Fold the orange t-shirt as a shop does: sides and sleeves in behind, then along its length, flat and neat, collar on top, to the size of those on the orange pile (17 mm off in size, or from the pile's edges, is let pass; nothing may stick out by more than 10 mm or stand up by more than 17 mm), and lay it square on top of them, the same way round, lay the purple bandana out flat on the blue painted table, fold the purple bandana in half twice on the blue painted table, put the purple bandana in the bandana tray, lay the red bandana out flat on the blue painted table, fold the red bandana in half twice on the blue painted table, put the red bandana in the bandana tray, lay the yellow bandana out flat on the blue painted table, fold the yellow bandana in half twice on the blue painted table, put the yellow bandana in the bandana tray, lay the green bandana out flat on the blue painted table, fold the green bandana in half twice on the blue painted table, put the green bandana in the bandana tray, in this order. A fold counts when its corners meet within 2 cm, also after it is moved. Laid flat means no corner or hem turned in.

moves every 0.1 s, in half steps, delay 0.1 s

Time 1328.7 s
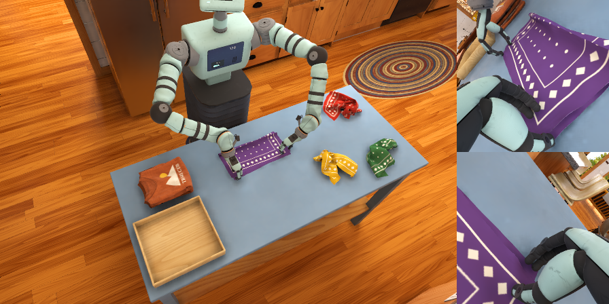C556 R509816430500600500552500415029t512519605i518560605m504561605e429741458 L572816467499600500586501551032t512483604i518438605m504438605e596721527

Rt500499500
Lm500499500
hold
Rt500498500
hold
Lm500500501
R498500500500502500500t500502500i500498500m500498500
R500502500500506500500t500505500i500495500m500496500 L500500502500506498500i500500501
R504502498500510500500m500496500 L500502502500512498500
R504502498500512500500t501502500i500498500m500498500 L498502502500514500500
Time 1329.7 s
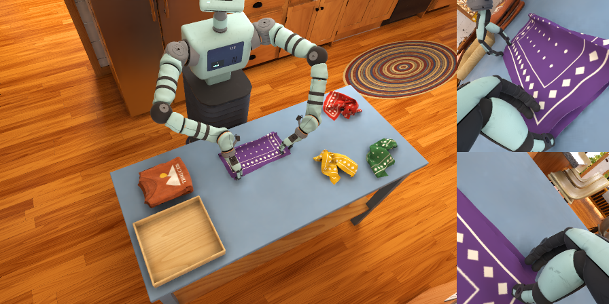C556 R509816430500600500551500414028t512519605i518559605m504559605e429742458 L572816467499600499587501550032t512483604i518438605m503438605e596721527

R504500498498512500500t502511497i500494498m500497499 L497502504500514500500
R502500498498510500500t503521493i499488496m500494498 L499502506502516498500m501499501
R502500498500508498500t503524492i499486496m500493498 L499502506502516498500i501499500
R502498500500506498500t502516494i500491497 L497502506500516500500
R500498502t501505499i500496499 L497502506500516500500
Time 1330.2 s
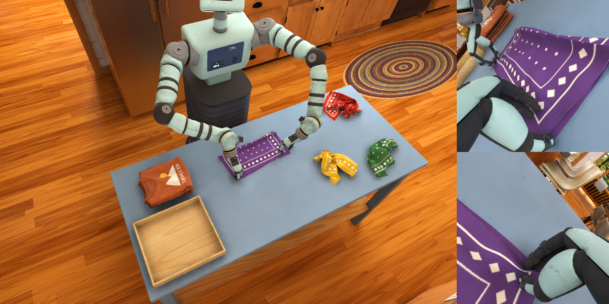C556 R510817429500600500542500409002t514536600i517548603m504553603e431743458 L572816467499600499593501537032t512483604i517438606m504439605e595722526

R500500502t500502500i500497499m500499500 L497500506500516498500m500498500
Rt500498502i500499501m500500501 L499500506502516498500
Rt500496502i500500501 L499500506502516500500i500500499m500497500
Rt500496502i500501501 L497500504500514500500
R498500502t499496502m500500501 L497500504500510498500m499498501
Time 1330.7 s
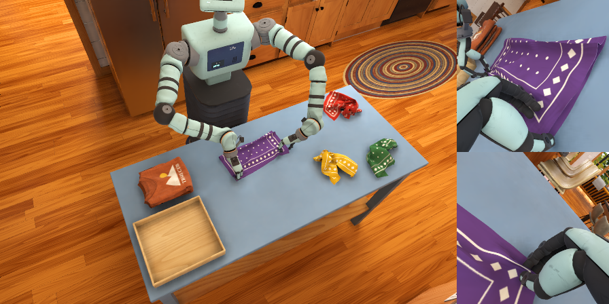C556 R510817429501600500541500409002t514535602i517548604m504551604e432743458 L572816468499600500597501523032t512483604i518438606m504438605e593724525

R498502502
Rt499496501i500502501m500501501 L498500502i500501500
Rm500501501
hold
Rt500496502
